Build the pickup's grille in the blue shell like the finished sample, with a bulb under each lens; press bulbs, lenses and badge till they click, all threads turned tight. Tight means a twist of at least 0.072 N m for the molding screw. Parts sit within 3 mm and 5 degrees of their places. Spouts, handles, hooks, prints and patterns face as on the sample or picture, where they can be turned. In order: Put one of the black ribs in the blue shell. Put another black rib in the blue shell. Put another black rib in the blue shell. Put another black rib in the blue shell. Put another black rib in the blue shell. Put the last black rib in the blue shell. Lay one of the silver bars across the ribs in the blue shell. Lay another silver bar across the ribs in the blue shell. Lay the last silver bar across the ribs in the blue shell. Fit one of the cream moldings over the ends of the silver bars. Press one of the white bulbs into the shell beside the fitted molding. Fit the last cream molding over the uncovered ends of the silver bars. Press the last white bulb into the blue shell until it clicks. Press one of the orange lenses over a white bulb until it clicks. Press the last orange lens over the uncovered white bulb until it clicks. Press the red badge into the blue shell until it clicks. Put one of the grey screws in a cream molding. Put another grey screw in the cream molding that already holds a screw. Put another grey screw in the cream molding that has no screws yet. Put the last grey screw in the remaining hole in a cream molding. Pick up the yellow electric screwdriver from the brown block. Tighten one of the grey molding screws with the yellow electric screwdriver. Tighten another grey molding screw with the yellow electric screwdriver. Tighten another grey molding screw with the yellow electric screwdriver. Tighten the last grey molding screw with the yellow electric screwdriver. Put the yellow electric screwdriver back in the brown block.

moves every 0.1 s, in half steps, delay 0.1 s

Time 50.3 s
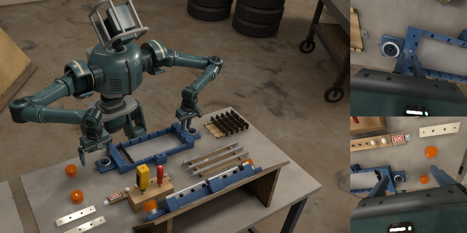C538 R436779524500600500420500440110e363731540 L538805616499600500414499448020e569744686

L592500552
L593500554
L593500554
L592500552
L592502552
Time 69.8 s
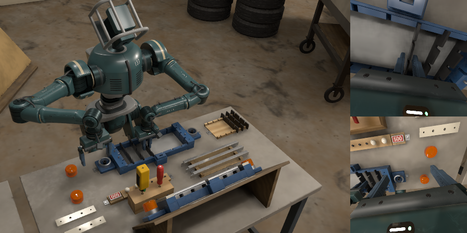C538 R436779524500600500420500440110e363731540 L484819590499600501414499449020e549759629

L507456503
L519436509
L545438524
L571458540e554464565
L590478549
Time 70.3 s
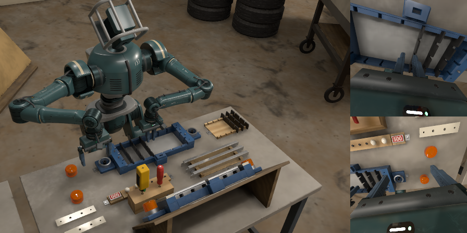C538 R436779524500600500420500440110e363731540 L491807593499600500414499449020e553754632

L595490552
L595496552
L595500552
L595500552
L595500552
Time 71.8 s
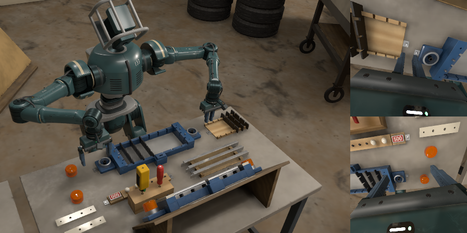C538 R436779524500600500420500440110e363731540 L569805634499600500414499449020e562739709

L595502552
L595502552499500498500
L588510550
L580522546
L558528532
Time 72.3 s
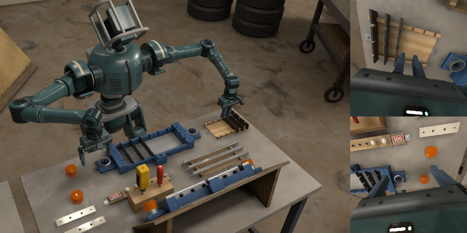C538 R436779524500600500420500440110e363731540 L591807646499600499414499449020e560739714

L529530516
L508522501
L500512500
hold
hold
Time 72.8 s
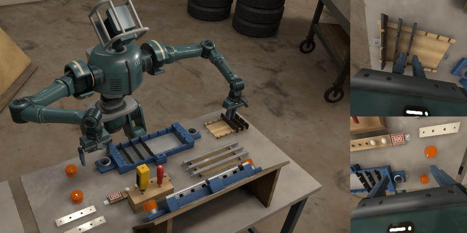C538 R436779524500600500420500440110e363731540 L597812649499600500414499449020e560740713

hold
L500510500
L500522500
L500534500
L502540499502500499495
L502534499
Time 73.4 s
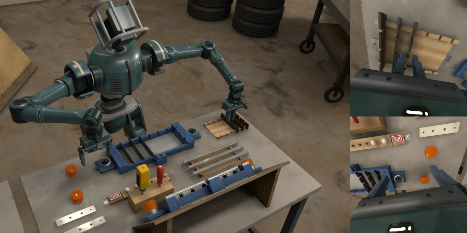C538 R436779524500600500420500440110e363731540 L597816649499600500414499449020e561740712

L500522500
hold
L500502500
hold
L500500500500500500485
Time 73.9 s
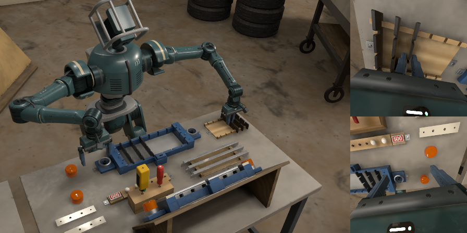C538 R436779524500600500420500440110e363731540 L597821649500600500414500449015e561742711

hold
hold
hold
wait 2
L500488500
L499472498
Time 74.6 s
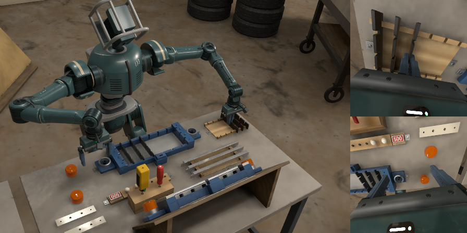C538 R436779524500600500420500440110e363731540 L597821649500600500414500449004e561741711

L487448492
L469432485
L444438471
L425456458
L412474450
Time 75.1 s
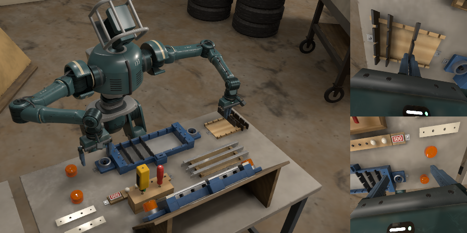C538 R436779524500600500420500440110e363731540 L588808645500600500414500449004e560739714

L408484448
L406492449e514502472
L405496448e517502465
L405498448e519504459
L405500448e521508448
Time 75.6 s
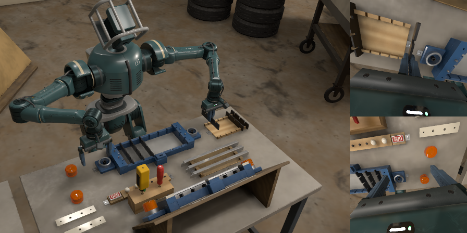C538 R436779524500600500420500440110e363731540 L564804632500600500414500449004e563740708

L407500446
L406500449
L406500449
L405500448498500501500
L405500448
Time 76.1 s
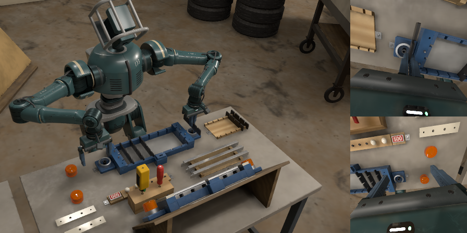C538 R436779524500600500420500440110e363731540 L539804619500600501414500449004e568743690

L405500448e502512397
L405498448
L405498448
L406502449
L408506451500500503500
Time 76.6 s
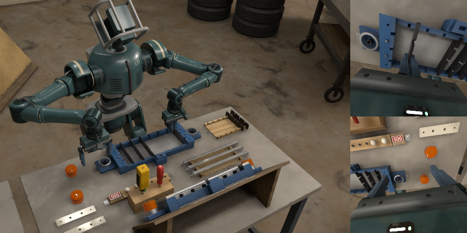C538 R436779524500600500420500440110e363731539 L513804606500600500414500449004e567747662

L414516453
L425524461e461516419
L454528477
L483526490
L499518498
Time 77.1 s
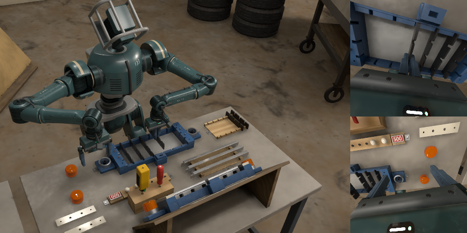C538 R436779524500600500420500440110e363731539 L495810596499600501414499449004e558753639

hold
hold
L500500500
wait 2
L500504500
L498508501
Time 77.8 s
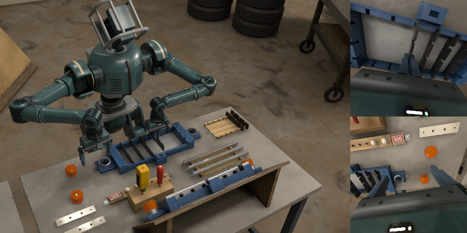C538 R436779524500600500420500440110e363731540 L495811596499600500414499449004e558753640

L497510500
L499510498
L500512500500500497500
L500512500
L500512500500500500500
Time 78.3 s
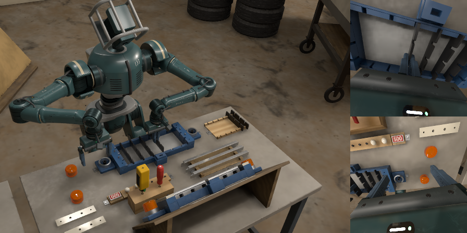C538 R436779524500600500420500440110e363731540 L495814596500600501414500449004e557755639

L500512500
L500512500
L500512500
L500512500
L500510500
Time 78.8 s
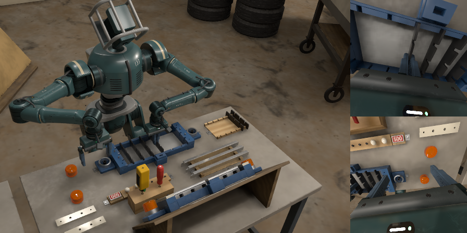C538 R436779524500600500420500440110e363731540 L495817596499600501414500449004e557756640

L500510500
L500512500
L500512500
hold
hold
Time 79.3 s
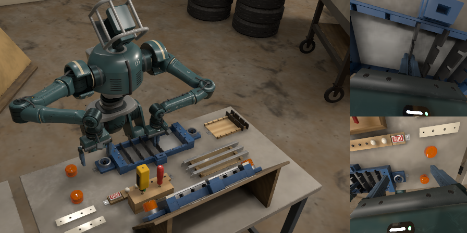C538 R436779524500600500420500440110e363731540 L495819596499600500414500449004e557758640

L500502500500500500516
hold
hold
hold
L500498500
L500484500
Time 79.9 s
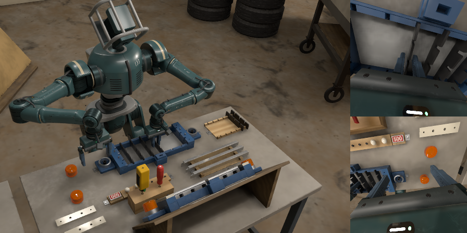C538 R436779524500600500420500440110e363731540 L495820596499600501414500449020e557758640

L503468500
L516446508
L536432519
L562444534
L586468547
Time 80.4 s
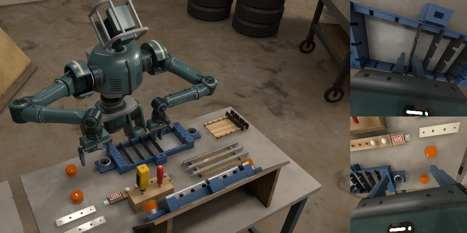C538 R436779524500600500420500440110e363731540 L499809598499600500414500449020e560753643

L599486554e540470614
L601494555
L599498554
L600500556
L600502556
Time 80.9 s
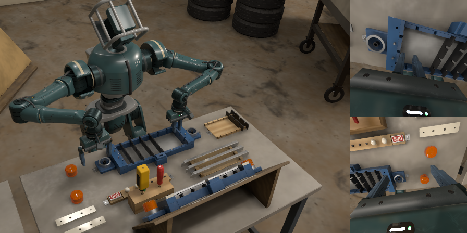C538 R436779524500600500420500440110e363731540 L523805611499600500414499449020e569746672

L601502555
L601500555
L600500556
L599500554
L599500554
